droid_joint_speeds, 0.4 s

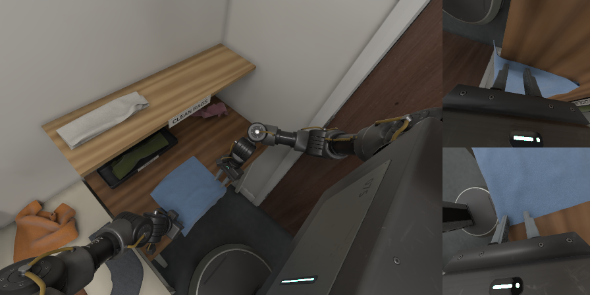R joints 18 31 -37 84 -64 -28 18, 418 -192 19, 7 45 -89, 99 -16 0, 31. L joints 63 17 -124 86 -22 -13 -114, 423 52 21, 4 -42 -90, 99 10 0, 31. Torso joints 910. Camera 224 172 868, 30 -49 -82, -73 -67 13

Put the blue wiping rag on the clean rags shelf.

[0.00, -0.01, 0.00, -0.01, 0.01, 0.00, -0.01, 0.72, -0.01, -0.01, 0.00, -0.02, 0.01, 0.01, -0.01, 0.72, 0.000]
